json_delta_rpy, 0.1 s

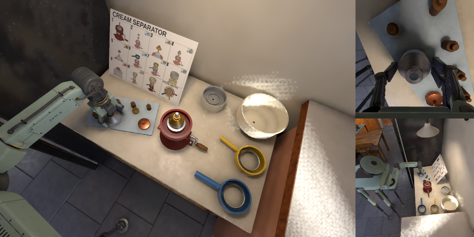R 579 372 39, 0 0 -100, 100 0 0, 80. Base. Camera 473 -26 690, 38 23 -90, 58 -81 4

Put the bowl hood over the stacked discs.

{"arm": {"grip": 0.49}}
